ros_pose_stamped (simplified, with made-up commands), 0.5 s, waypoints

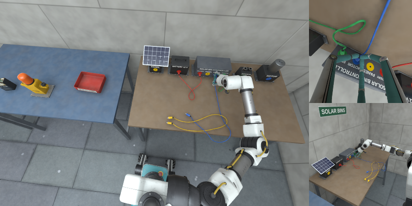R 840 -349 49, 64 1 -76, 0 100 1, 2, tips 0 -11 198, 2 2 197, -3 7 197. Base. Camera 135 2 948, 41 8 -91, 18 -98 -1
pose: {position: {x: 0.8397, y: -0.3486, z: 0.0488}, orientation: {x: 0.000, y: 0.939, z: 0.005, w: 0.343}}
gripper: {position: 0.0021}
thumb: {thumb_x: 0.0000, thumb_y: -0.0114, thumb_z: 0.1982}
index: {index_x: 0.0023, index_y: 0.0024, index_z: 0.1972}
middle: {middle_x: -0.0026, middle_y: 0.0071, middle_z: 0.1971}
base: {forward: 0.0000, left: 0.0000, turn_left: 0.000}

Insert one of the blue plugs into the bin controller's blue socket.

pose: {position: {x: 0.8515, y: -0.3464, z: 0.0488}, orientation: {x: -0.001, y: 0.939, z: 0.005, w: 0.344}}
gripper: {position: 0.0550}
thumb: {thumb_x: 0.0000, thumb_y: 0.0237, thumb_z: 0.1822}
index: {index_x: -0.0357, index_y: -0.0206, index_z: 0.1722}
middle: {middle_x: 0.0324, middle_y: -0.0189, middle_z: 0.1731}
base: {forward: -0.0001, left: 0.0001, turn_left: 0.000}
